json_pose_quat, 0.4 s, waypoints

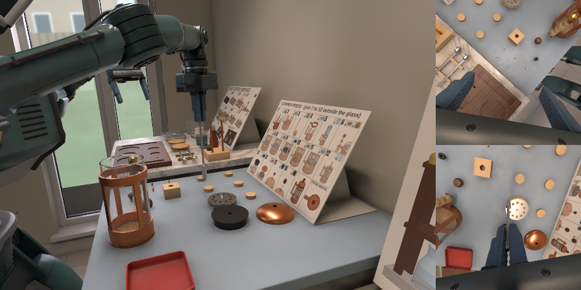R 495 83 257, 1 1 -100, 92 40 1, 5. L 324 342 309, 21 -36 -91, -86 -50 0, 98. Base. Camera 326 -680 367, 26 93 -24, 96 -29 -6
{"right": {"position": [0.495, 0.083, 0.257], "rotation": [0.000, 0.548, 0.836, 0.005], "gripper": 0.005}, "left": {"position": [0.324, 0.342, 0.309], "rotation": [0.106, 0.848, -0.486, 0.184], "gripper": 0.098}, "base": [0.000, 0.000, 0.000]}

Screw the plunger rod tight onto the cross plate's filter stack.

{"right": {"position": [0.532, 0.051, 0.241], "rotation": [0.000, 0.382, 0.924, 0.003], "gripper": 0.000}}
